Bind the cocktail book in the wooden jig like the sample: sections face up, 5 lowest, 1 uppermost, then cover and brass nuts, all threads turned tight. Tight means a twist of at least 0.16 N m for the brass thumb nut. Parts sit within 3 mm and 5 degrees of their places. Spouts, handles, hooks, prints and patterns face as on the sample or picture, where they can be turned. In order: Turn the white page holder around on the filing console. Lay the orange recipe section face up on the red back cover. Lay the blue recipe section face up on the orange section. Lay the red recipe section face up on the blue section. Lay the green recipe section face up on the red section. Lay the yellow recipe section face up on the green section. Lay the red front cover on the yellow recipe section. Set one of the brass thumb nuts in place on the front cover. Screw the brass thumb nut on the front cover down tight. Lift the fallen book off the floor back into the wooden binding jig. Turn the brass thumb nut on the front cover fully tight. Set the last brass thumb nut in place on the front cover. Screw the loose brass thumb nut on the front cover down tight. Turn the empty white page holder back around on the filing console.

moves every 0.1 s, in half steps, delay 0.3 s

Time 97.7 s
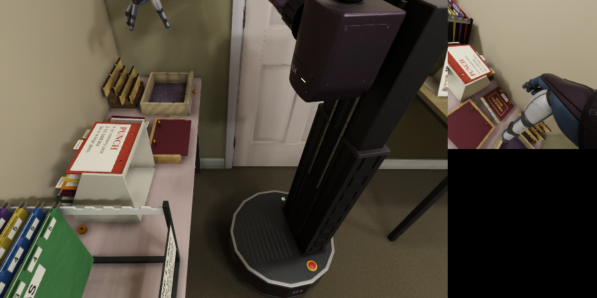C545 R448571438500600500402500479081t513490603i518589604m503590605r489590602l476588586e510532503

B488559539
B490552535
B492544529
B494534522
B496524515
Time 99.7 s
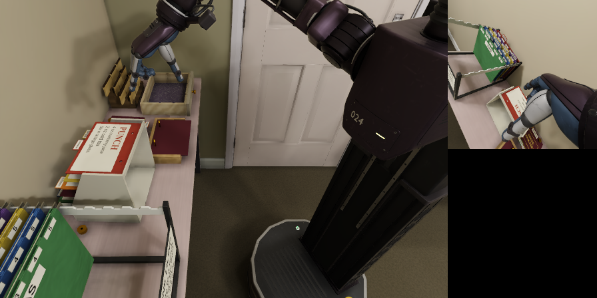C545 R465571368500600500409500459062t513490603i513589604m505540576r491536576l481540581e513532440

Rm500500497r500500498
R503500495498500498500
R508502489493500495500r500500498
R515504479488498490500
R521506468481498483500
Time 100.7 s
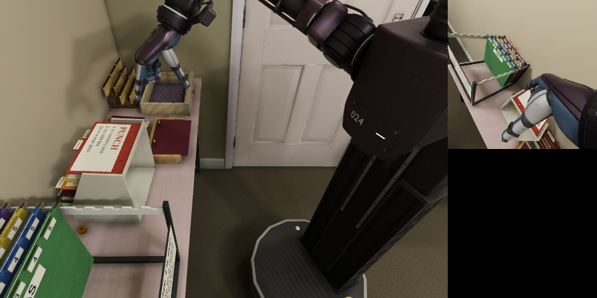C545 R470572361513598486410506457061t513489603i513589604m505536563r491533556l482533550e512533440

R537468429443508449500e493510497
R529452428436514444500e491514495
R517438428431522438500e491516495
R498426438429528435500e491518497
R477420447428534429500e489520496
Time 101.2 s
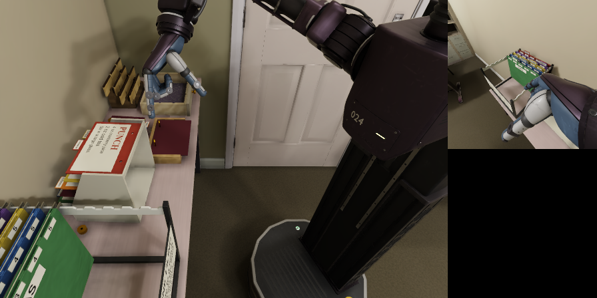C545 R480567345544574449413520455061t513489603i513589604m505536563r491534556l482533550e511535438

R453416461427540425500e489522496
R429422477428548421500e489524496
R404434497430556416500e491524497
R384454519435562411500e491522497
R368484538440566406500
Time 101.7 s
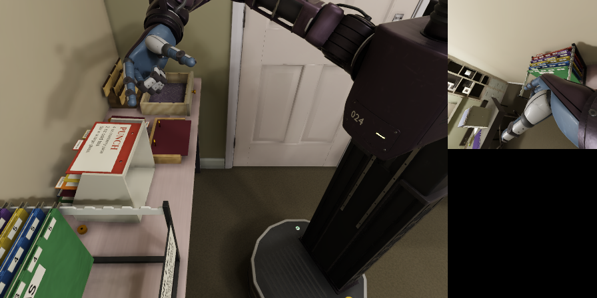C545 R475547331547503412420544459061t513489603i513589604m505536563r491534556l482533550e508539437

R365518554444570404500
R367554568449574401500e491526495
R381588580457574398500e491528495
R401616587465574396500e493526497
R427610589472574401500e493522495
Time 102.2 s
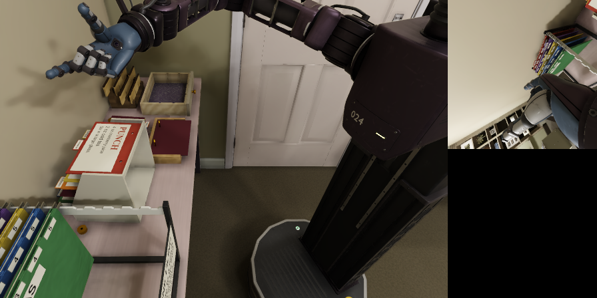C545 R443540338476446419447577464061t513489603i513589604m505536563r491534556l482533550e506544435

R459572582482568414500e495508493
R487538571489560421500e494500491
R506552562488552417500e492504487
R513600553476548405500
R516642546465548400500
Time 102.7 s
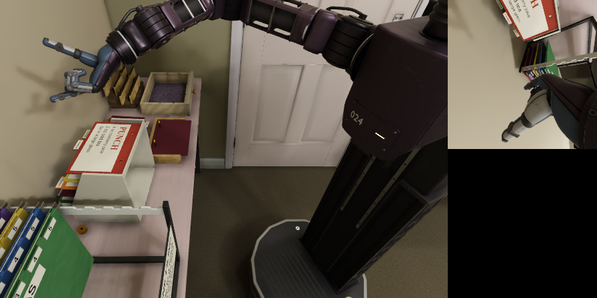C545 R421562360408480466494592461061t513489603i513589604m505536563r491534556l482533550e504549434

R522650537460552403500
R533638529461552409500
R541614518464548419500
R545594513468544426500
R544576507471540434500e494524489
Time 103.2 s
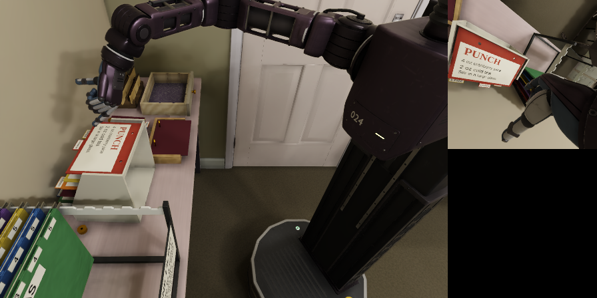C545 R424592373413550501537566435061t513489603i513589604m505536563r491534556l482533550e501553430

R539560502474534441500
R534546498476530451500
R530534497479526461500
R524526498485522468500
R518518499488516476500
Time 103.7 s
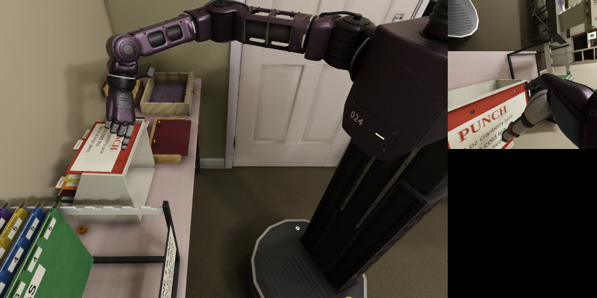C545 R435613376456590506537524410061t513489603i513589604m505536563r491534556l482533550e500561427

R512510498491510483500
R508504497
R506500497499502496500
hold
hold
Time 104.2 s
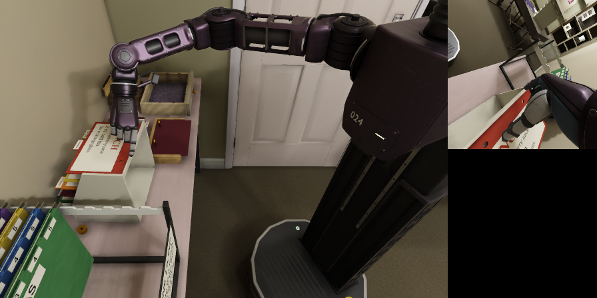C545 R440619376478597500527506404061t513489603i513589604m505536563r491534556l482533550e499565426

hold
hold
R502498500
R504498499
R504496499
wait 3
R506506513
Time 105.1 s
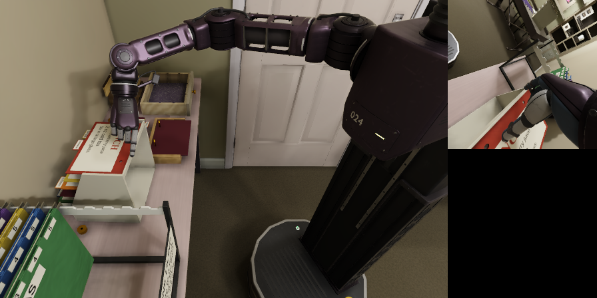C545 R440619375479598500527506404061t513489603i513589604m505536563r491534556l482533550e499566426

R510514525
R510522523
R506524511
R502526500
R502526498
R502518498500506500500e500502500
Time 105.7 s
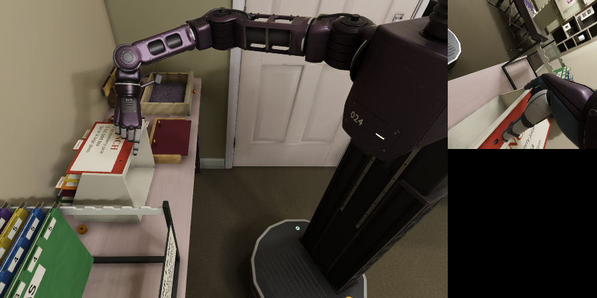C545 R441621379479598500527506404061t513489603i513589604m505536563r491534556l482533550e501567428

R504510499500512500500
R504502499500520502500
R504500497500526502500
R506500489500526500500
R509498478500524498500t504500500
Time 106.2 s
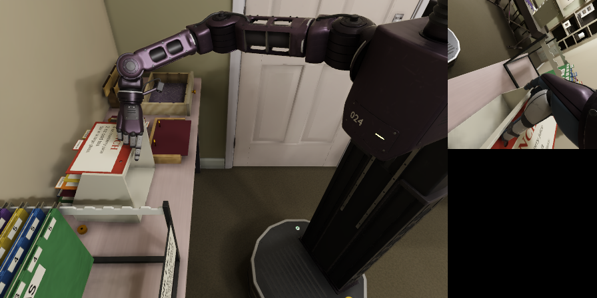C545 R441626379479598501523506403061t512489603i513589604m505536563r491534556l482533550e501568428

R515498465499524496500t506501501
R517496453499530494500t508503502
R517496444499536494500t509505503
R515496441499540494500t509507503
R510498440499542494500t510508503e489480480
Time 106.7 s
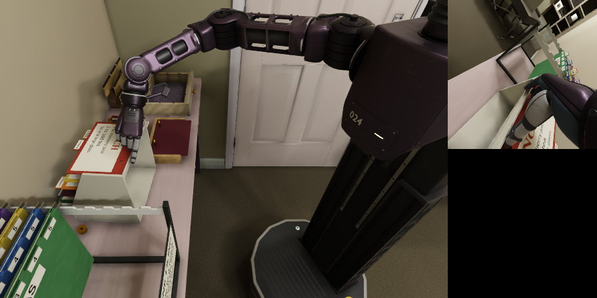C545 R442627377480598505504506400065t507486601i513589604m505536563r491534556l482533550e502567431

R508498440497544492500t511509504i498502499e486476474
R505498442497544492500e488480474
R503498447497544492500t512509503e487482472
R500498451497544494500t512509503
R499498456495544495500t512508503
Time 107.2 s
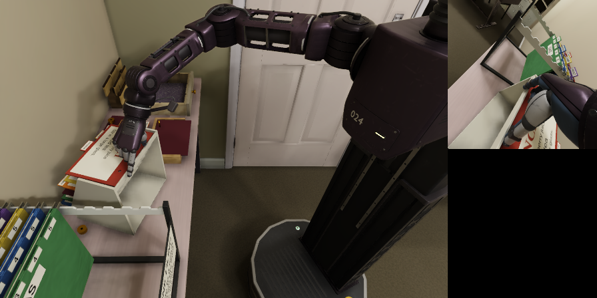C545 R445627365488599510475506403064t509486602i516589604m505536563r491534556l482533550e500563427

R496500462495546495500t512507502i495498500
R494498464495546495500t513507502
R495500468495546497500t514507502i493497500
R495498470493546497500
R498498474493546497500t514506502i492495501
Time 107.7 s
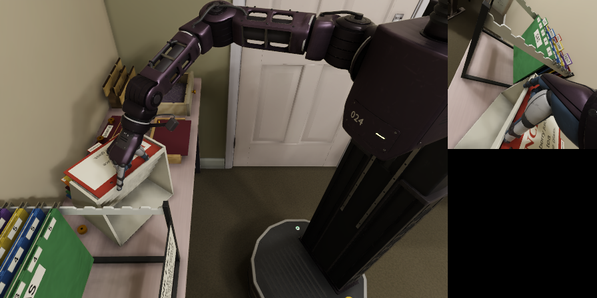C545 R445626354497599510445506417062t510490603i517591603m505536563r491534556l482533550e497560420

R496498478493546497500t515506502
R497500482493544497500i492494501
R497500484494540499500t516506502i492492501
R498500488494534499500i492491501e495496485
R499498492496526501500t516506502i492491501e496494488
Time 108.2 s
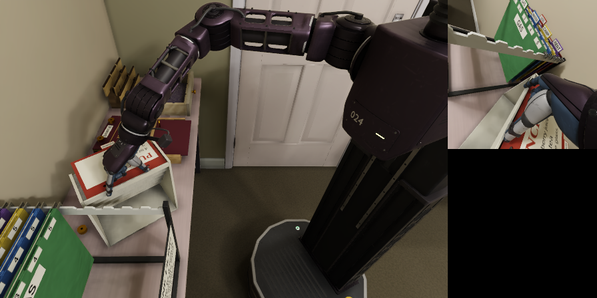C545 R444626347504600506421507439061t510490603i516591603m505536563r491534556l482533550e495560413

R499498496498518500500i493490502
Rt515507502i493489502
Rt514508502i495488502
Ri496487502
Ri496487502
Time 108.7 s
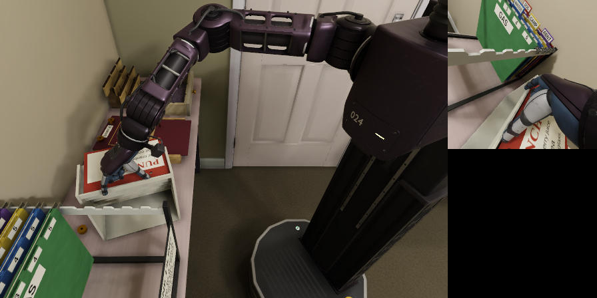C545 R443626345507600501410507457062t513488603i512589603m505536563r491534556l482533550e494559410

Ri497487502
Rt511509502
Rt510509502
Rt509509502
Ri498488502
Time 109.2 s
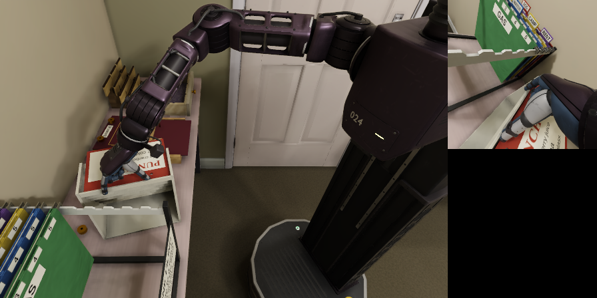C545 R443627345507600501410506457061t516488603i511587604m505536563r491534556l482533550e494559410

Rt508509502i498489502
Rt507509502
Rt506508502i499489502
hold
Rt505508502i499490502
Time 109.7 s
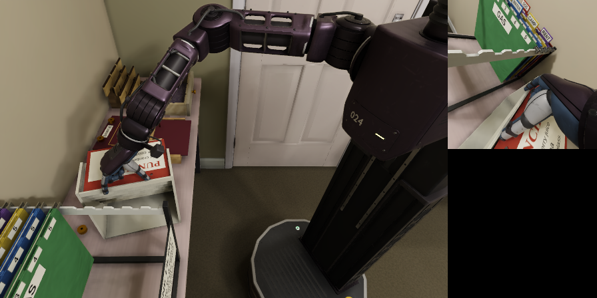C545 R443626345507600501410506458059t516489603i511586604m505536563r491534556l482533550e494559410

R502500498t504508502i499491502
Rt504507502
Rt504507502i500492501
Rt503507502
Rt503506502i500495501
Rt502506502
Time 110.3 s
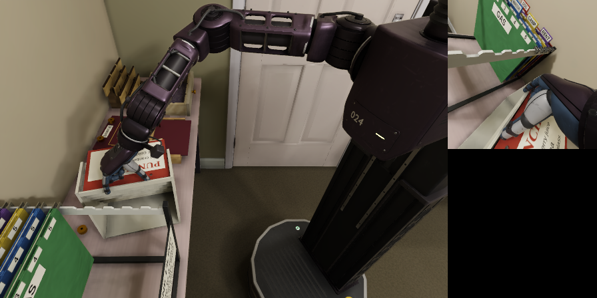C545 R443626344506600501409506458056t515490604i511582606m505536563r491534556l482533550e494559409

Ri500496501
Rt502505501
Rt501504501i500497500
Ri500498500
Ri500499500
Rt500503500
Rt500502500
Ri500499500
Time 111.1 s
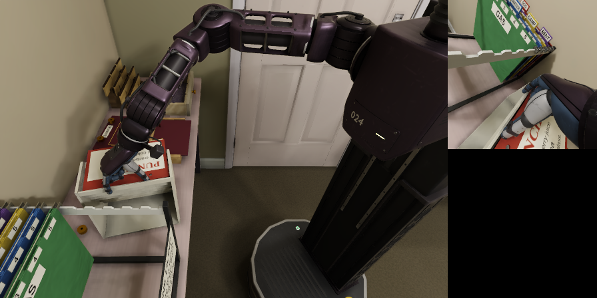C545 R443626344507600501409507459053t515492604i513579606m505536563r491534556l482533550e494559409

R500500498498502500500t500501500i500500501
R497502494498508500500i500501500
R491502493498516500500t500502500
R487502492496524501500i500501499
R482502491494530499500i500503499
R477502494494536499500i499504499
R471502495494540499500t506503501i498505499
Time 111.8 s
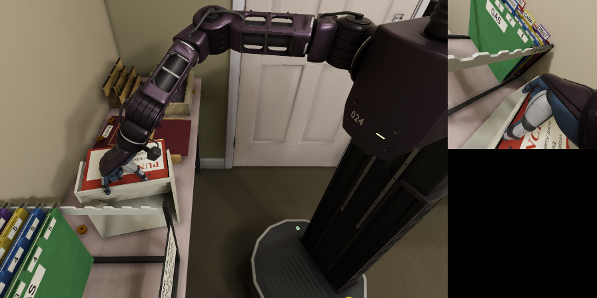C545 R442627344507600500407506465054t512491603i513578606m505536563r491534556l482533550e494560408

R464502500494542501500t508503501
R464502504492544501500t510502501i497503499
R465502508492544501500t512501501i497503499
R467502509492546501500t514501501i494503499
R467502511494546503500t517500501
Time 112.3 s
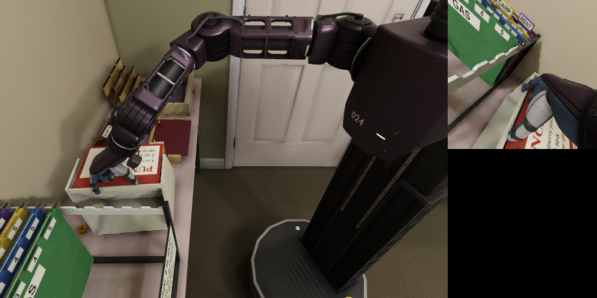C545 R436627343507599492401506491054t505492602i516580606m505536563r491534556l482533550e493562403

R468502513494546503500t518500500i492502498e499504470
R468502517494546503500t519500500i492502498e499504470
R471502519493548505500i492503498e500508474
R471502519493548505500t515501501e499512470
R473502521495548507500i493502499e501510469
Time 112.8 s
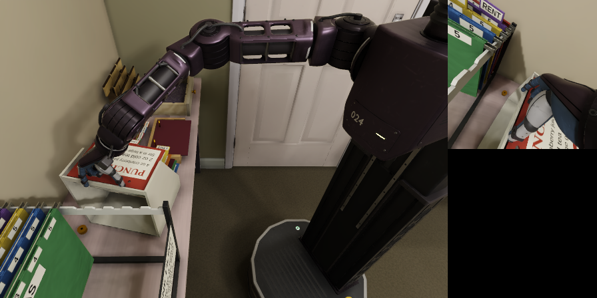C545 R428627345504599485403507522054t505492602i516580606m505536563r491534556l482533550e492564397

R475502522495546507500t515501501
R478502526495546507500t513501501
R482504527495546507500i494502498
R486504529495548507500t513502500
R491504530497548507500
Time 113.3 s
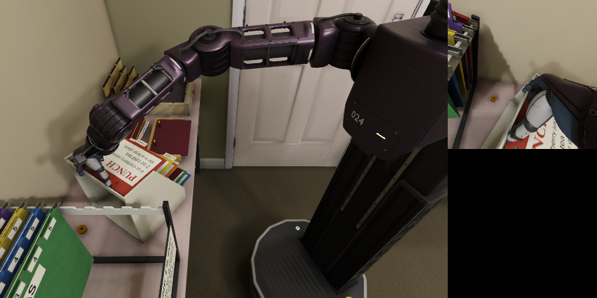C545 R421626350495598480415507552055t506491603i513580606m505536563r491534556l482533550e493565392

R493504532497548507500i493504499
R497504533497548509500t512502501i493503499
R501504532497546509500
R503504532499544508500t512502501
R505506528499540506500t511502501i494503498
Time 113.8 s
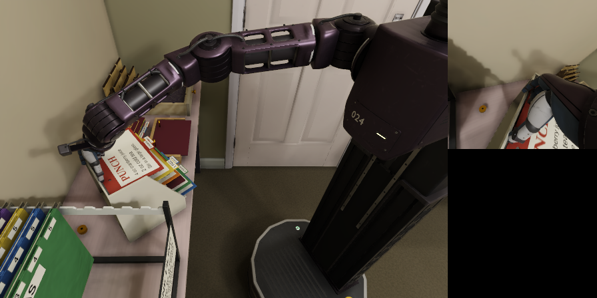C545 R418626356485596478436507577055t504491602i513581606m505536563r491534556l482533550e493567388

R506506523501534506500t511502501
R507506517501524504500i494504498
R506506511503506504500
R505502507503492504500t515502502e495492521
R503494506503490504500e497484521
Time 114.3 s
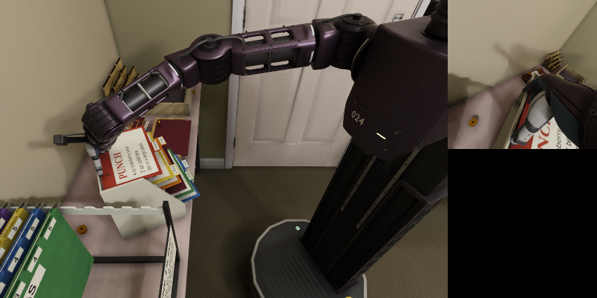C545 R418626362476595481458507591055t500491601i513580606m505536563r491534556l482533550e493568387

R503480506502494502500t514503502i495504498
R502458502502498502500
R502444500
R506458499t504498501i500502499
Rt498496501i503503500
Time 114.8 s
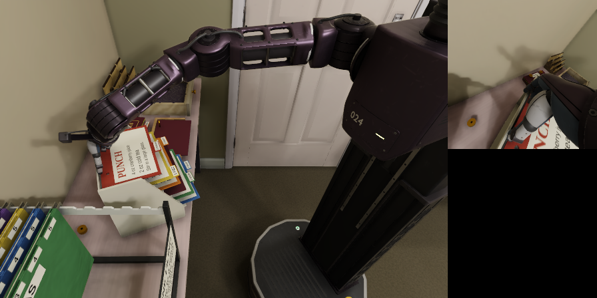C545 R418625364476595480452507588054t507493602i510583605m505536563r491534556l482533550e493566392

Rt497497500i504504500
hold
Rt499500500
B498497500
B489490500
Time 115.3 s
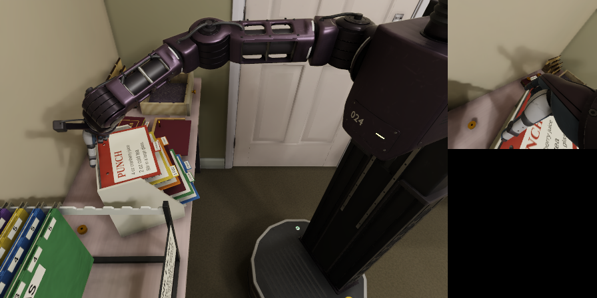C545 R418619364475595480453506588061t514489603i512589604m505536563r491534556l482533550e492562394

B477479500
B467469500
B461462500
B460461500
B465467500
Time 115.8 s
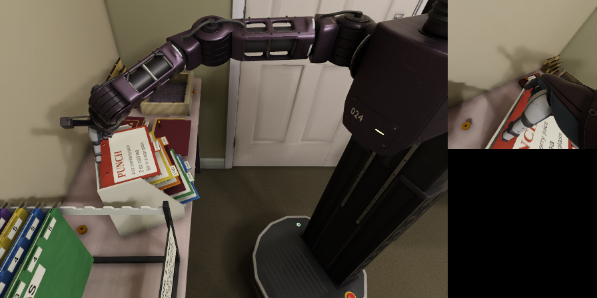C545 R421619370476595481453505588061t513490603i513589604m505536563r491534556l482533550e495562399

B475477500
B488488500
R498500488
hold
R497502496
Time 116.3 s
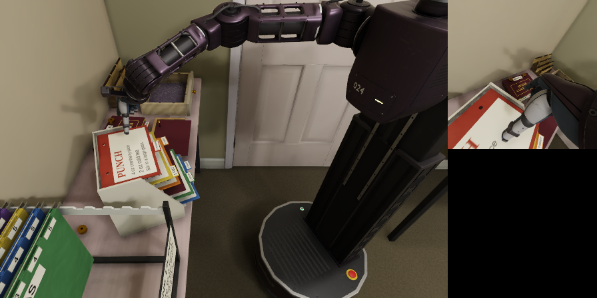C545 R430618394475595480453506588061t513490603i513589604m505536563r491534556l482533550e504562422

hold
hold
hold
hold
hold
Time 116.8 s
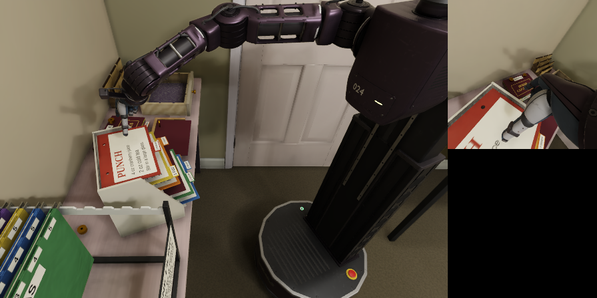C545 R429619393475595480453506588061t513490603i513589604m505536563r491534556l482533550e504562423

hold
hold
hold
Ri501500500m500500502
Ri503500500m500503515
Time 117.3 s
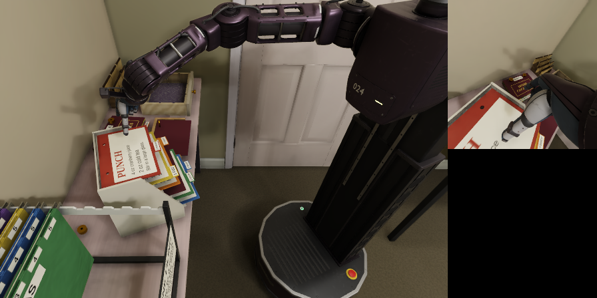C545 R430619393475595480453506588061t513490603i513589604m505536563r491534556l482533550e504562423

Ri505500500m499516532
Ri506502500m500544538
Rm500545526
Rm502536509
Rm501517500
